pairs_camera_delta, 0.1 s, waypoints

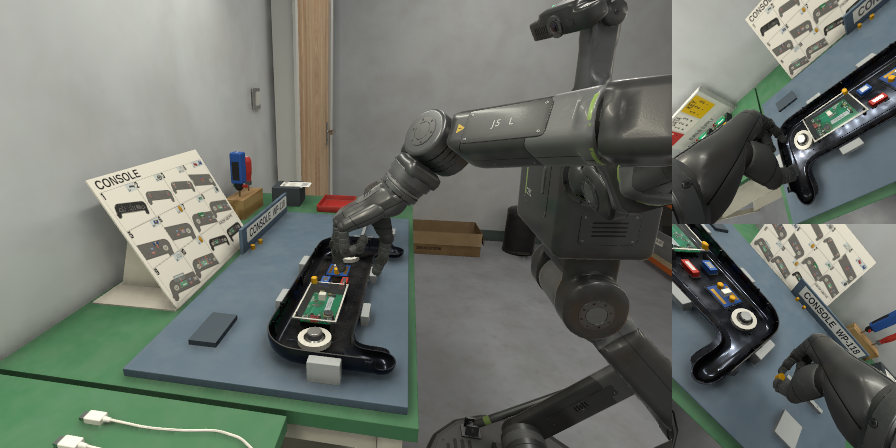R 117 -8 1103, -1 95 32, -100 2 -9, 1, tips 16 35 125, 16 58 126, 6 44 67, -10 41 59, -21 41 54. L 36 66 621, -1 95 32, 98 6 -17, 24, tips 15 -19 124, 15 -74 125, 6 -43 74, -10 -40 66, -21 -39 59. Base. Camera 428, 1 -95 -32

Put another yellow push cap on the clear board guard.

R: position x=-25 y=+22 z=-76 rotation rx=+0.0 ry=+0.7 rz=+0.1 grip=-1 thumb thumb_x=+1 thumb_y=+7 thumb_z=-2 index index_x=+1 index_y=-6 index_z=-2 middle middle_x=+0 middle_y=+0 middle_z=+0 ring ring_x=+0 ring_y=+0 ring_z=+0 little little_x=+0 little_y=-1 little_z=+0 | L: position x=+1 y=-1 z=+0 rotation rx=+0.1 ry=-0.4 rz=-0.1 grip=+1 thumb thumb_x=+0 thumb_y=+1 thumb_z=+0 index index_x=-1 index_y=+0 index_z=+0 middle middle_x=+0 middle_y=+0 middle_z=+0 ring ring_x=+0 ring_y=+0 ring_z=-1 little little_x=+0 little_y=-1 little_z=-1 | base forward=+0 left=+0 turn_left=+0.0
